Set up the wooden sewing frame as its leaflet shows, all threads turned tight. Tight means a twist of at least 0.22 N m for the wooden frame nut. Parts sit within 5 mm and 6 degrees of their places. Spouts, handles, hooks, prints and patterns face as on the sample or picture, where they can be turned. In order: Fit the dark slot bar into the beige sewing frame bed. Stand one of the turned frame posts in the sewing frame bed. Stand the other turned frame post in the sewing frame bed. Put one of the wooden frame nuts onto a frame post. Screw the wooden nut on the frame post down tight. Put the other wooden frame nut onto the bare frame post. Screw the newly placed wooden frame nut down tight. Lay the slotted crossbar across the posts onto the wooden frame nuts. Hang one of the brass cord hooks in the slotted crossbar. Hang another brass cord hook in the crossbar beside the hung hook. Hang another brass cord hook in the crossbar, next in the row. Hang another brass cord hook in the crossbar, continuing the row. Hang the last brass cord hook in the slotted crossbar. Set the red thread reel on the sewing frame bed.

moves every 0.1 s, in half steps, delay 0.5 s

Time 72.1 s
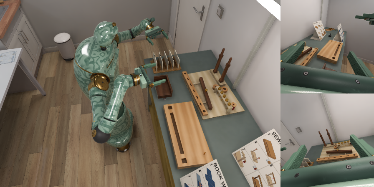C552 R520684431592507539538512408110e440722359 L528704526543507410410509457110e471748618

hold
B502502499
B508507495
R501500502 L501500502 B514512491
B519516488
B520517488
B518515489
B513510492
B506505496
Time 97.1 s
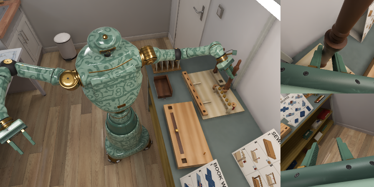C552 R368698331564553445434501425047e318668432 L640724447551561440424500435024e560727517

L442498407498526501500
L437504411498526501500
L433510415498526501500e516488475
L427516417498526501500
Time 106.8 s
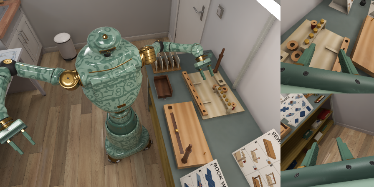C552 R368698331564553445434501425047e318667432 L614748480539560430413499450059e525728542

L545502599502478499500
L546504598500478500500
L547508589500478500500
L546512574502478499500
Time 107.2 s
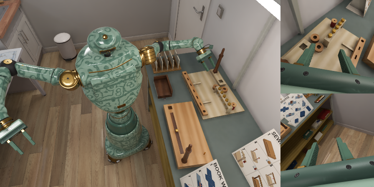C552 R368698331564553445434501425047e318668432 L623748503550560438422499437059e525728543

L540516547502484499500
L531516518502490499500
L517510504
hold
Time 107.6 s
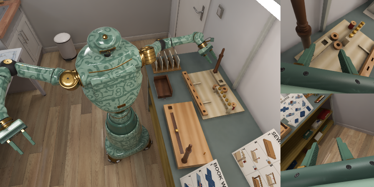C552 R368698331564553445434501425047e318668432 L634749526560560447435499424059e530725543

hold
hold
L512508491
L521518483
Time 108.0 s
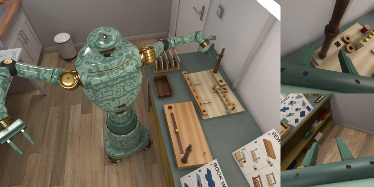C552 R368698331564553445434501425047e318668432 L640752530564560452439500420059e534724541

L528524478
L530526478
L525524482
L518518486
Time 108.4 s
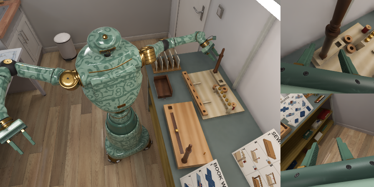C552 R368698331564553445434501425047e318668432 L640753529564560452440500420059e535724540

hold
L502502499
hold
L500500500500500500460
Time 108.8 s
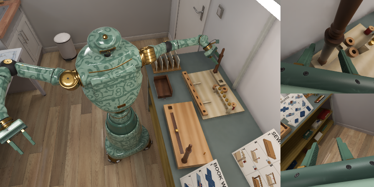C552 R368698331564553445434501425047e318668432 L647758525564560452439500420059e541726536

L500498500501500502460
L500498500501500502460
L500500500500500500485
hold
hold
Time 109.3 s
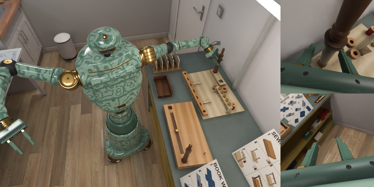C552 R368698331564553445434501425047e318668432 L648759524564560452440500420059e542726535

hold
hold
L500484500e499502498
L500468500e499494503
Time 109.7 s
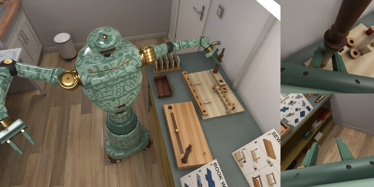C552 R368698331564553445434501425047e318668432 L648759524563561452440500420024e542726535

L497458497500502500500
L490456491500506500500
L470462473500516500500
L450470453500528500500
L433478438497534499500
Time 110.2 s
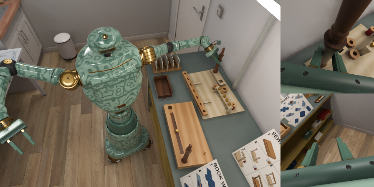C552 R368698331564553445434501425047e318667432 L648756524563561452440500420024e542725536

L421484430498536501500
L416492427498536501500
L415494426498538501500e467522504
L415496426498538501500e473528497
